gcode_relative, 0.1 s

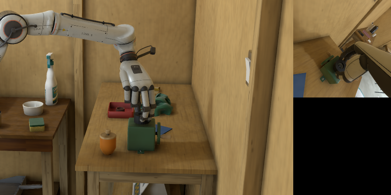R 713 26 128, 1 1 -100, 22 -98 0, 49, tips 21 31 176, 34 102 178, 8 101 178, -14 60 79, -31 60 72. Camera 398 -1622 726, 19 93 -30, 98 -19 3

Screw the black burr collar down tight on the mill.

G91 G1 X-0.1 Y-0.3 Z0.0 A-0.1 B0.0 C-7.1 S34.6
M100 (thumb) 0.1 -2.2 0.6
M100 (index) 0.1 1.0 0.0
M100 (middle) -0.7 1.8 1.0
